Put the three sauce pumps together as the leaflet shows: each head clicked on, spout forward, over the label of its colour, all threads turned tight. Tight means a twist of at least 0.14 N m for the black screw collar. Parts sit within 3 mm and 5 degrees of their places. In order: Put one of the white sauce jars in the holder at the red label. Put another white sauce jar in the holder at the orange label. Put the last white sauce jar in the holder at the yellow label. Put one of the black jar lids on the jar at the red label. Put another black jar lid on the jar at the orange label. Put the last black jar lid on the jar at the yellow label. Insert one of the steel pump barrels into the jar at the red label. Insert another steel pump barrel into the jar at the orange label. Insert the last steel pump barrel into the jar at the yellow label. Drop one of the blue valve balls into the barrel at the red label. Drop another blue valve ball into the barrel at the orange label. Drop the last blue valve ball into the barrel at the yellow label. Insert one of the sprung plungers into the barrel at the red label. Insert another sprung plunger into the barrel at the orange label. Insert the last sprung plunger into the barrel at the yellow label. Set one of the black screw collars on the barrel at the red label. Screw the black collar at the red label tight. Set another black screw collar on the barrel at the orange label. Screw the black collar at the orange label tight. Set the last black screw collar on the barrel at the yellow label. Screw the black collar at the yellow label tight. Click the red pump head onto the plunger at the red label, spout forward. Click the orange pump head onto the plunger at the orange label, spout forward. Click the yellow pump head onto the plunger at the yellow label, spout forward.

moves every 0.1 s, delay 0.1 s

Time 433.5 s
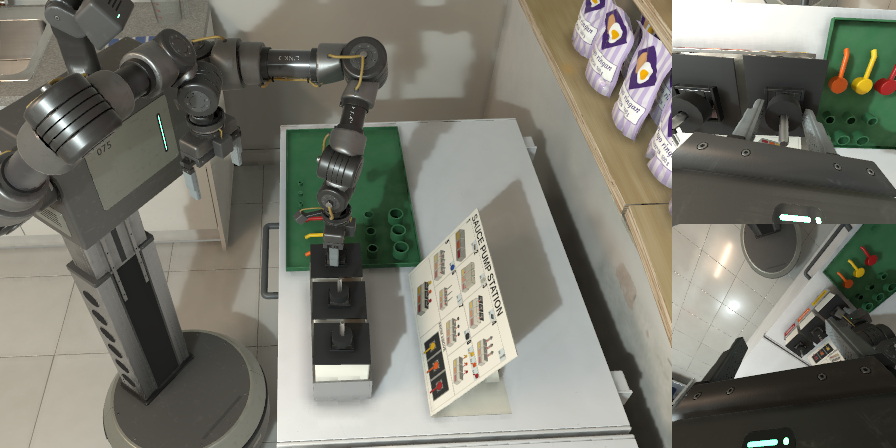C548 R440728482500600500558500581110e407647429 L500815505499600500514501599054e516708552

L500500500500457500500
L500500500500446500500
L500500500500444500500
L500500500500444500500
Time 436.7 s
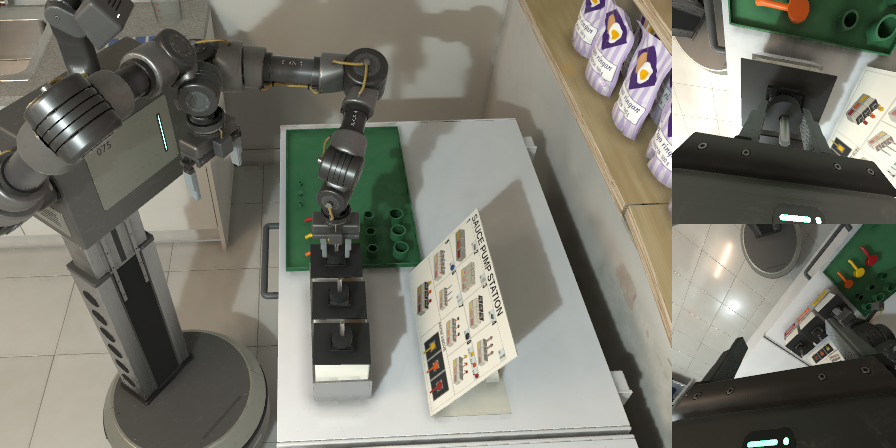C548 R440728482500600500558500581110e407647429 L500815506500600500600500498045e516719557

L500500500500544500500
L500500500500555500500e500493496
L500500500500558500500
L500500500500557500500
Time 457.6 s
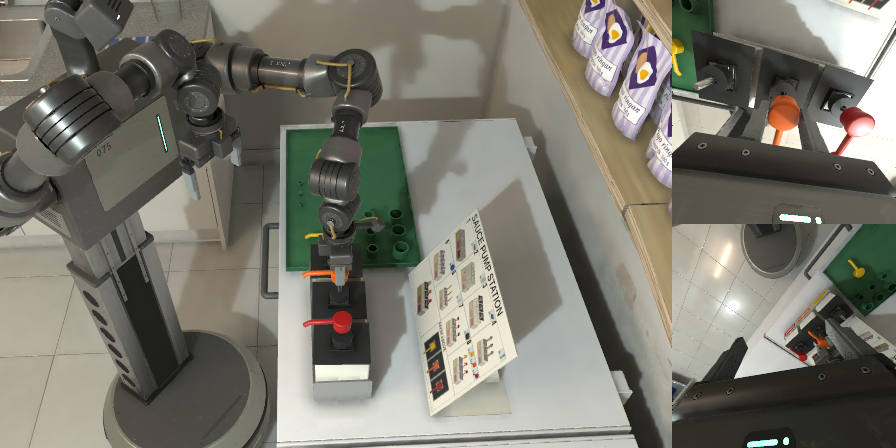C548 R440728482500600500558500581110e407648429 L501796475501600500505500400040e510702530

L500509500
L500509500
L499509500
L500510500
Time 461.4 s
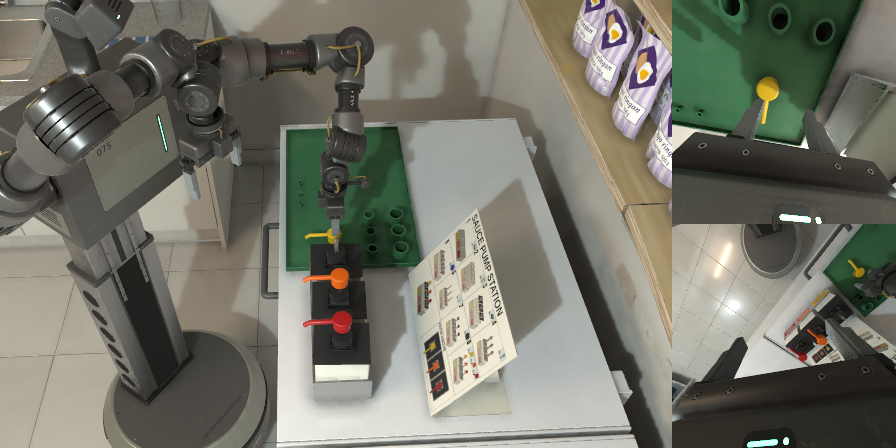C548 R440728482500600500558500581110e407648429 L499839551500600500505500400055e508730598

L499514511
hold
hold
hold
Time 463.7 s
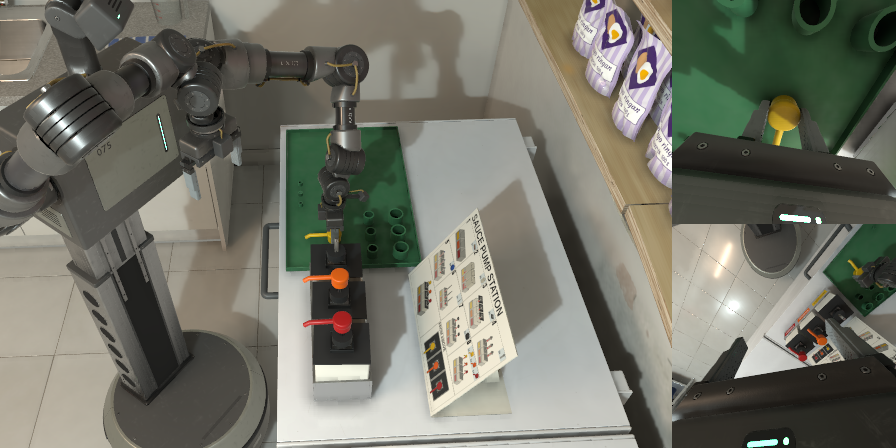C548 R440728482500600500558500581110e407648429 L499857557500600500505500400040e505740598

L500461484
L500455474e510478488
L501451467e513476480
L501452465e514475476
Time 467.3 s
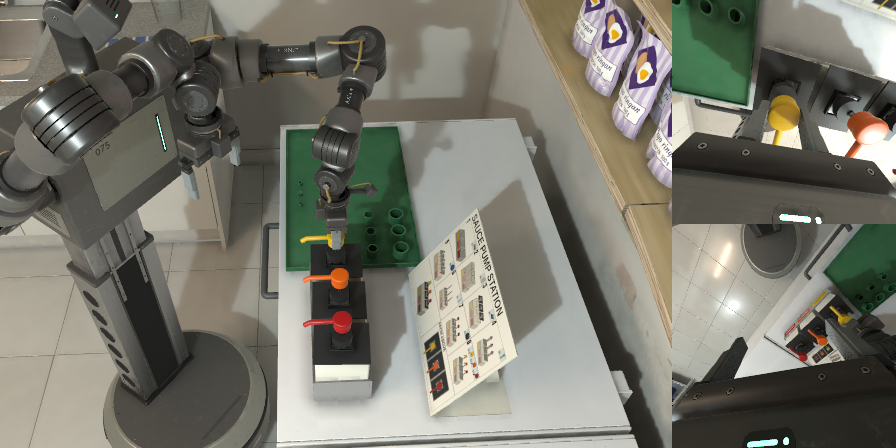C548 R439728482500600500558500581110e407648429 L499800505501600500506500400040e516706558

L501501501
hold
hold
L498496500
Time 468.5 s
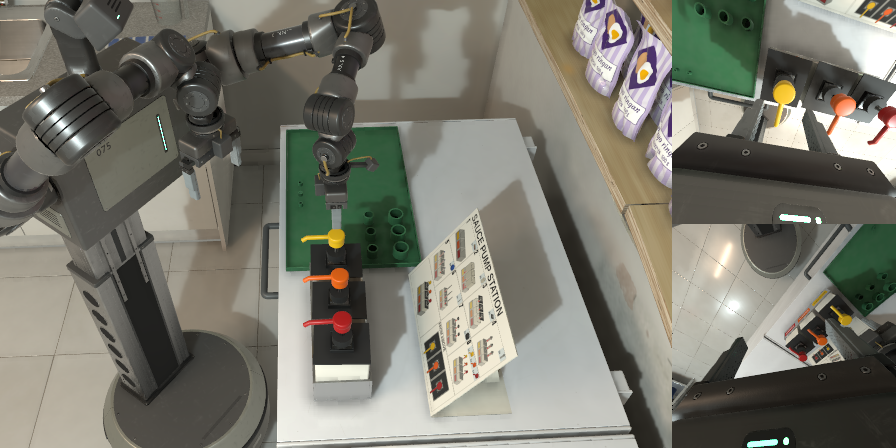C548 R440728482500600500558500581110e407648429 L499780505501600500506500400055e512689560

hold
hold
hold
hold
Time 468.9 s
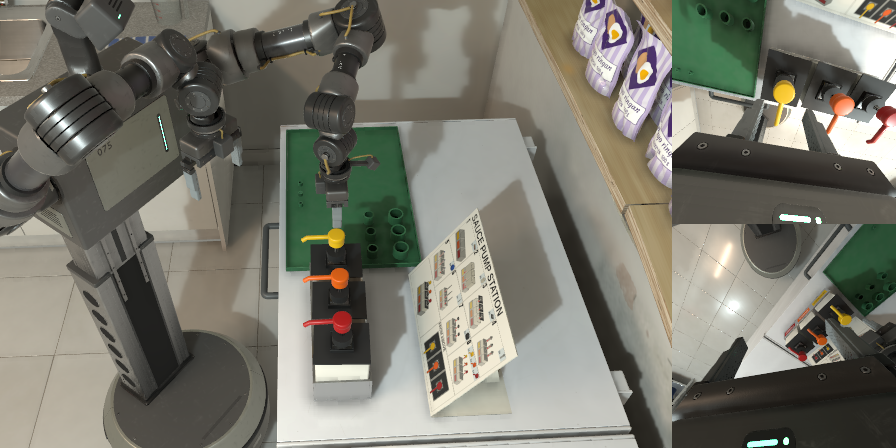C548 R440728482500600500558500581110e407647429 L500780505501600501506501400055e512688560

hold
L499500500
hold
hold
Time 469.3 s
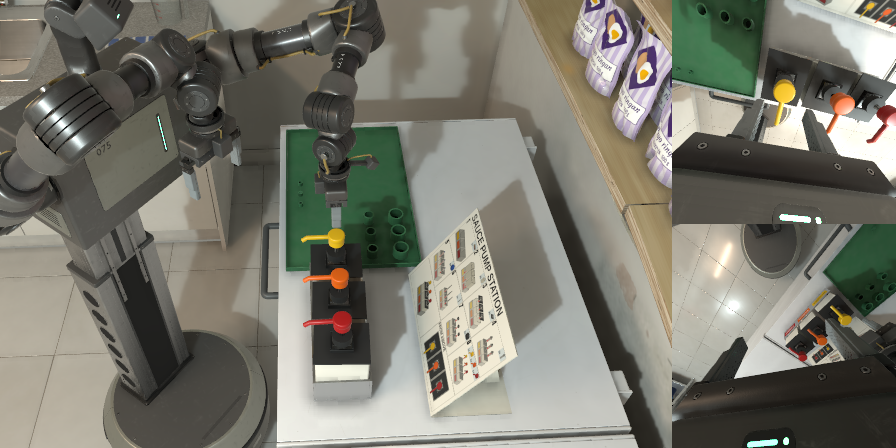C548 R440728482500600500558500581110e407647429 L499779506501600501506501400055e512688560

hold
hold
hold
hold
hold
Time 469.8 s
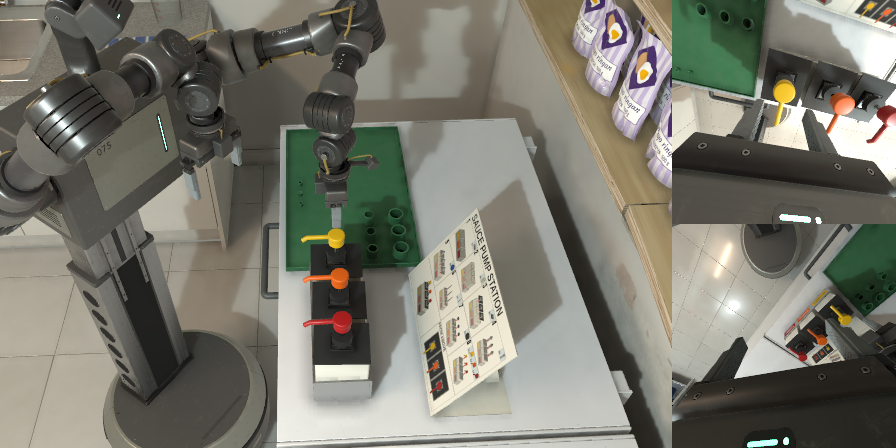C548 R440728482500600500558500581110e407647429 L499779505501600501506501400055e512688560

hold
hold
hold
hold
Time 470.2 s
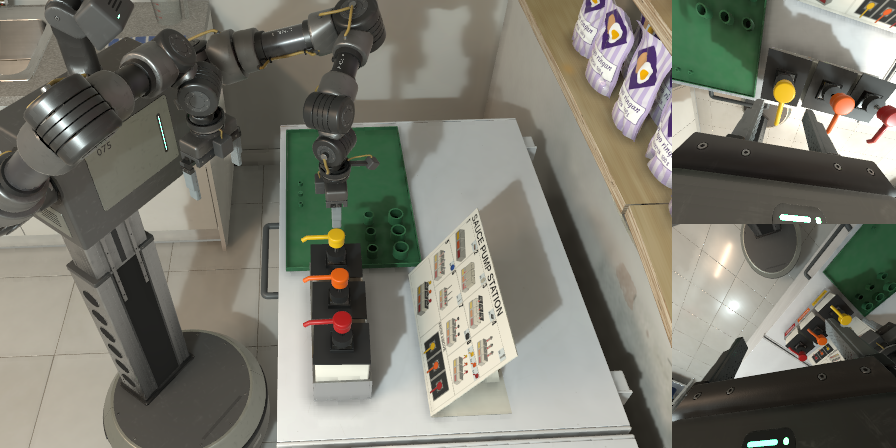C548 R440728482500600500558500581110e407647429 L499780505501600501506501400055e512688560

hold
hold
hold
hold
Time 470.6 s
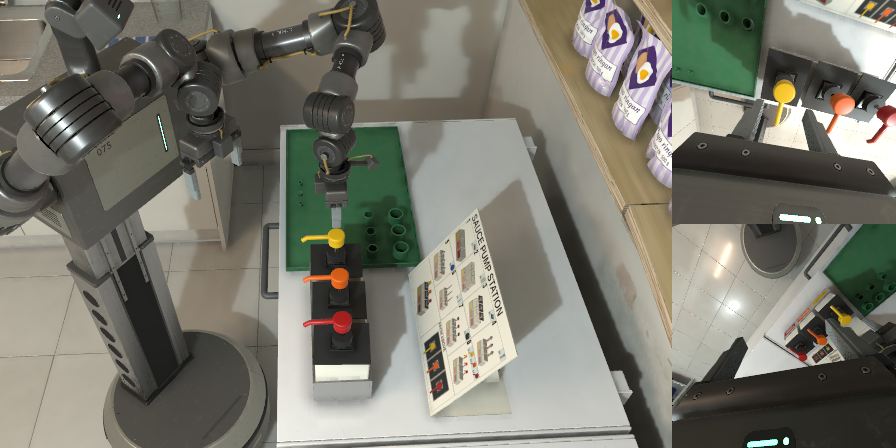C548 R440728482500600500558500581110e407647429 L499780505501600501506501400055e512688560

done
